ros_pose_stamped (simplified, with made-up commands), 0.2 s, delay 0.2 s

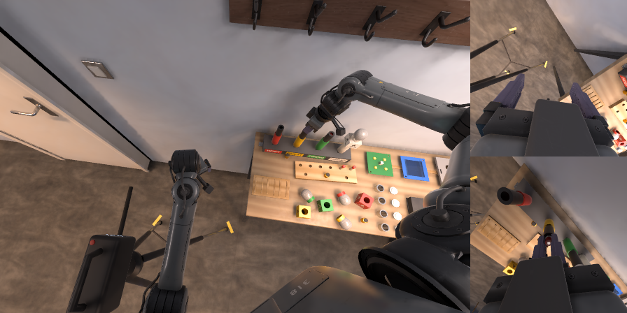R 398 -517 219, 12 3 -99, 30 -95 1, 13. L 462 -11 241, 12 0 -99, 0 -100 0, 94. Base. Camera 207 -30 967, 31 -19 -93, -53 -85 0
right_pose: {position: {x: 0.3980, y: -0.5169, z: 0.2189}, orientation: {x: -0.987, y: -0.151, z: -0.063, w: 0.007}}
right_gripper: {position: 0.0132}
left_pose: {position: {x: 0.4617, y: -0.0115, z: 0.2407}, orientation: {x: 0.998, y: -0.001, z: 0.061, w: 0.000}}
left_gripper: {position: 0.0940}
base: {forward: 0.0000, left: 0.0000, turn_left: 0.000}

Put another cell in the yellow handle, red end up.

right_pose: {position: {x: 0.3978, y: -0.5170, z: 0.2166}, orientation: {x: -0.987, y: -0.151, z: -0.064, w: 0.006}}
right_gripper: {position: 0.0242}
left_pose: {position: {x: 0.4616, y: -0.0116, z: 0.2408}, orientation: {x: 0.998, y: -0.001, z: 0.061, w: 0.000}}
base: {forward: -0.0001, left: -0.0002, turn_left: 0.000}
